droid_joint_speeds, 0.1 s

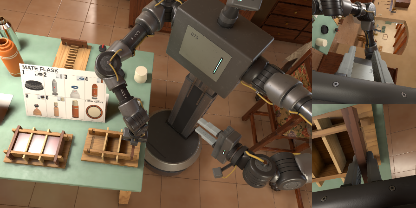R joints 79 0 -111 83 -67 -8 136, 470 -21 120, 0 0 -100, -61 79 0, 11. L joints -43 116 41 119 8 48 -2, 430 194 598, -9 -97 -24, -15 -23 96, 32. Torso joints 897. Camera 836 235 1286, -45 -24 -86, -67 73 14

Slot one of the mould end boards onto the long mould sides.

[-0.05, -0.01, -0.02, -0.06, 0.04, -0.02, -0.05, 1.00, 0.00, 0.01, 0.00, 0.00, 0.00, -0.01, 0.00, 0.71, 0.000]
